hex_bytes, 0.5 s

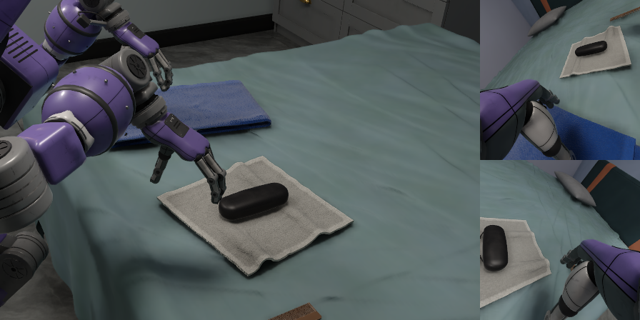R -64 600 862, 0 100 0, 97 0 -26, 96, tips 15 -12 123, 21 106 124, 4 106 125, -13 107 122. L -206 622 1309, 0 100 0, -97 0 26, 96, tips 15 12 123, 21 -106 124, 4 -106 125, -13 -107 122. Camera 767, 3 54 84, 100 -5 0

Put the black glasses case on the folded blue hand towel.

8007F386A80080080000080080080080080080080080080080080080080280C868800800800000800800800800800800800800800800800800
